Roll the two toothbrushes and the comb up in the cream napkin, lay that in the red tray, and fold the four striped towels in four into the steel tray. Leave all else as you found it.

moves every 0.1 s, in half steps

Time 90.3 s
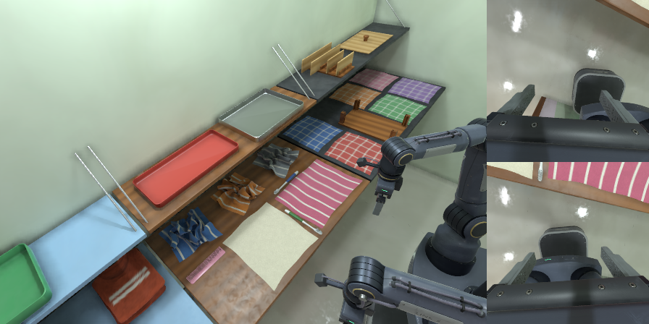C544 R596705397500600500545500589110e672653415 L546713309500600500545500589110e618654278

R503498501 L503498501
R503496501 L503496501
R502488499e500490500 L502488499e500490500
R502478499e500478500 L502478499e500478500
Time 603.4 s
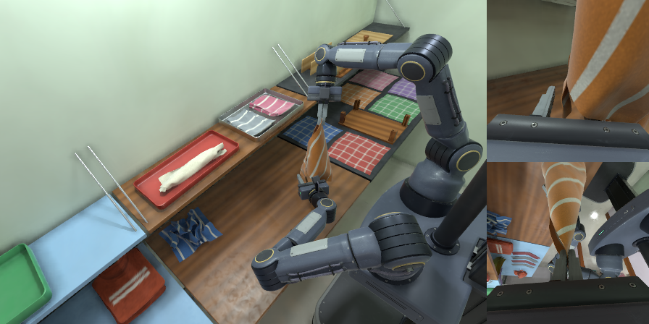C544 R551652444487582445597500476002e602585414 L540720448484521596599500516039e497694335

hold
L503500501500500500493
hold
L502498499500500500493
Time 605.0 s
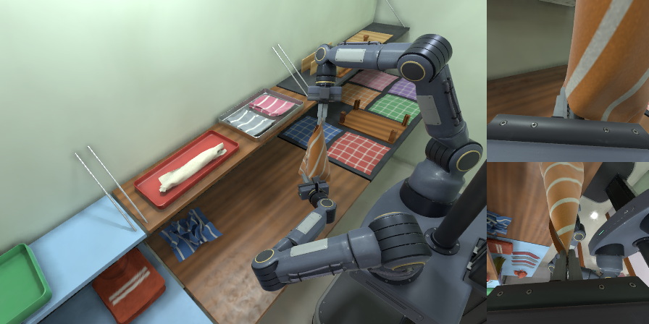C544 R551652444487582445597500476002e602585414 L540720448484521597599500516002e497694335

hold
hold
hold
hold
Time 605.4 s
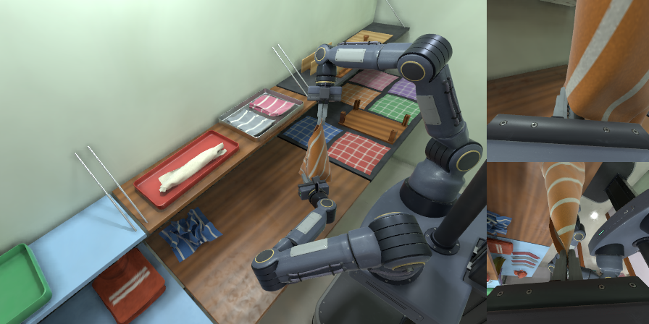C544 R551652444487582445597500476002e602585414 L540720448484521597599500516002e497694335

hold
hold
hold
hold
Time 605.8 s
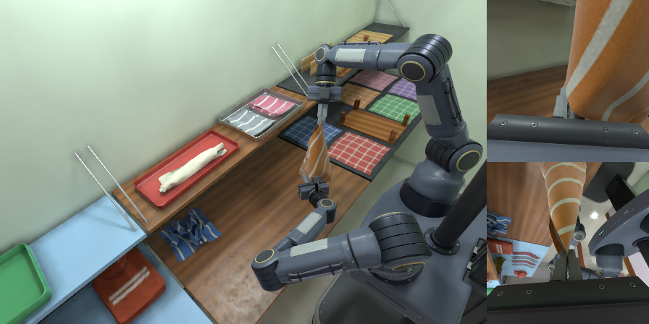C544 R551652444487582445597500476002e602585414 L540720448484521597599500516002e497694335

R502500499503486501500 L500498493497504499500
R503500501506472501500 L498498485493508500500
R503502501507466500500 L496496482493510500500
R504502502508466502500e479514501 L496496482493510500500
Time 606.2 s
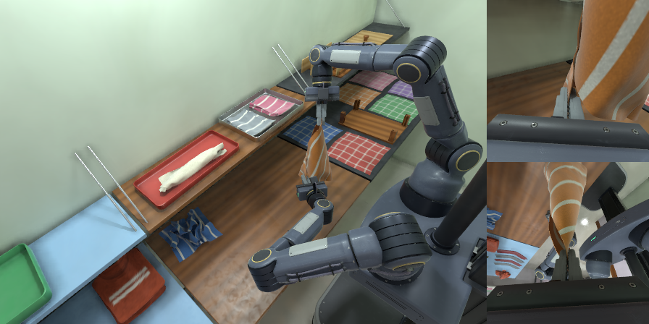C544 R551653445496584446600501495002e600586415 L539719445489524596599500511002e495689333

R506502501508466502500 L496496482493510500500
R504502502508464502500 L494496480493512500500
R504504502508464502500 L494494480493512500500
R504506502508464502500 L493494478493512500500
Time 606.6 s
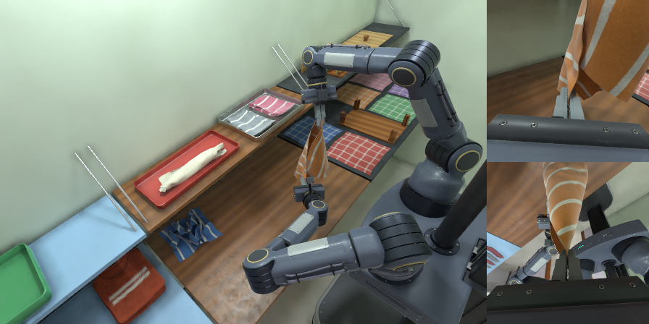C544 R551654445508587452598502520002e597588415 L538719441497530595600500503002e492681328

R504506502506466501500 L493494481493510500500
R505506504506466501500 L491494482493510500500
R503506505508466502500 L491492482493512500500
R503506505508464502500 L490492480493512500500
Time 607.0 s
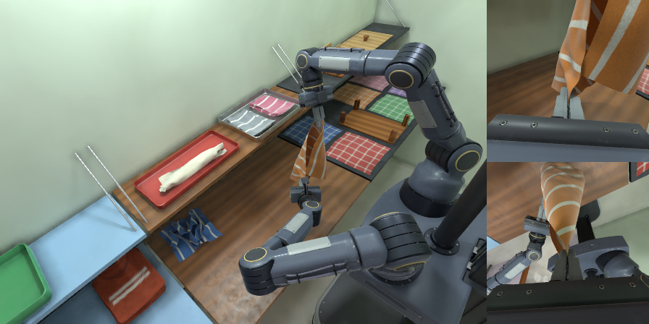C544 R551655446518590460590501543002e595589414 L535718438504534594600500496002e490671324

R504508502508464502500 L488492481494510501500
R505508504508464502500e490506487 L488492481494510501500
R505508504507466503500e493504488 L487490482489512502500
R503508505505464504500e496502493 L487490482485512502500
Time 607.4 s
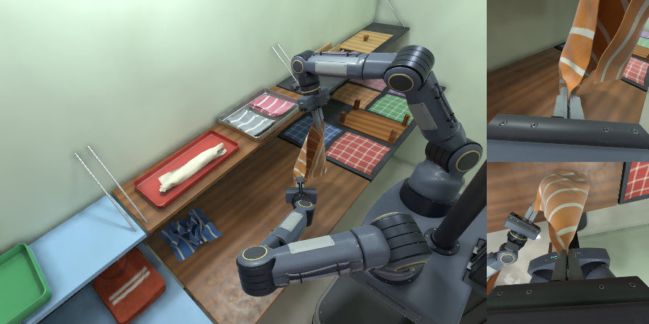C544 R551657447526592470577500564002e593590412 L532716434511540591599500488002e490661320

R504510507503464505500e498500497 L485490483483512503500
R504510507501464506500e500500496 L487490482484512505500
R504512507501464506500 L483486480484514505500
R504512507503464505500 L483486480483514503500
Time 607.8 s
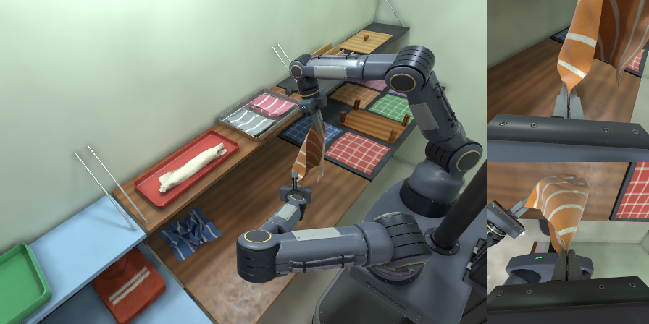C544 R552660449529593478557501582002e593590411 L528714430517551584598502479002e491645320

R505514508503464505500 L482486478483512503500
R504514510504464507500 L485484479483512503500
R504514510501464506500 L483484480484512505500
R504516510503464505500 L483482480484514505500
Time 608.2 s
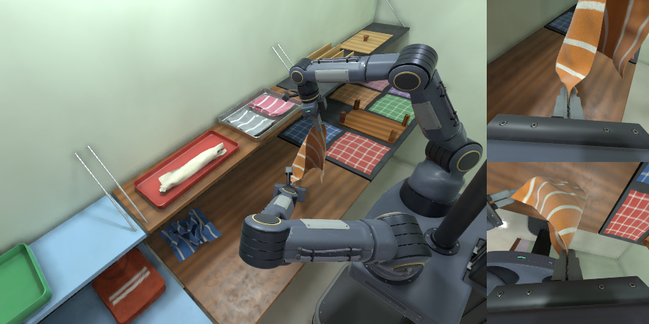C544 R552662450530594486538501593002e595589411 L525711426522559577596501472002e494630321

R504518510503464505500 L483482480484514505500
R504518510504464507500 L482482478482512504500
R504516510503464505500e506496494 L485482479482512504500
R505518511501464506500e506496494 L483480480483512506500
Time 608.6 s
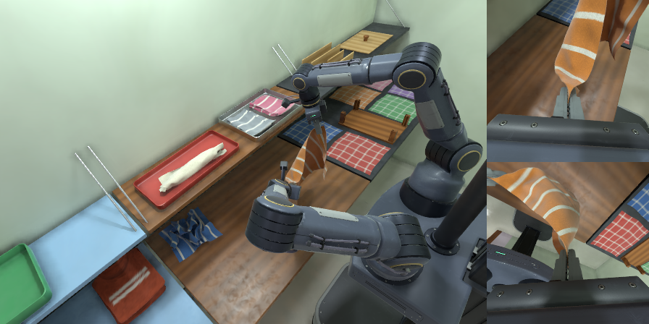C544 R552667452529596497509500600002e596588410 L520707421527570566593500462002e500617322

R503518512501464509500 L483482480483514511500
R501520513500466514500 L481482481481514514500
R501520513499466517500 L480480484480512517500
R502522515498466515500 L479478485480510517500
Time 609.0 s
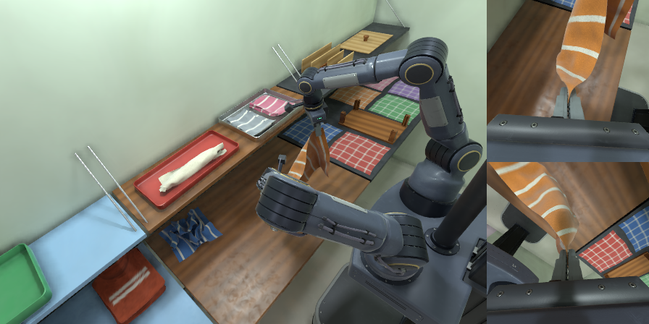C544 R552671455519598503485500599002e600585411 L516704418524581554589504454002e506607326

R500522514500466514500 L477476486479512520500
R499524517500466514500 L475476487478512518500
R499526517498468515500 L475476490480512517500
R499526517498468515500 L472474489480512517500
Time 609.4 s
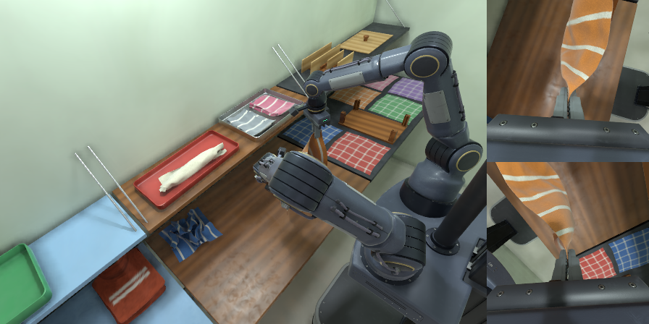C544 R551677459508600505462499593002e604584415 L510699415517590540584508446002e513598331

R497528518499466517500 L470472490479512520500e530472529
R498526520499466517500 L470472490479512520500
R498528520498468515500 L470472493481510519500
R497528521500468514500 L470472493480510517500
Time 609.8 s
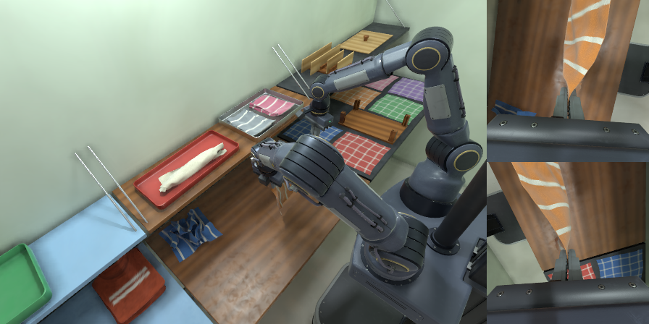C544 R550683463496600504442494581002e608583421 L503693414508596526578510438002e519593336

R495530522500466514500 L467470492478512518500
R497530521500468514500 L470472493480512517500
R499518513499480510500 L482482497489508512500
L494492499
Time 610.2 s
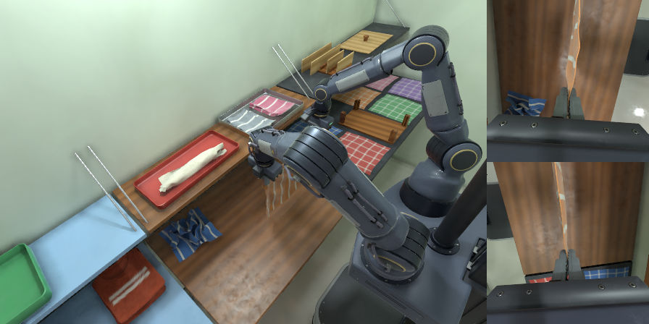C544 R549688466488599503429489569002e609584428 L498689413499599515573511432002e521592340

hold
hold
hold
hold
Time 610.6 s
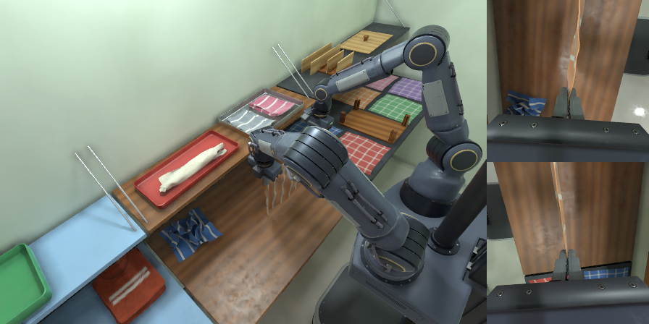C544 R549688466488599503429489569002e610584428 L498689413499599515573511432002e521592340

hold
hold
hold
hold
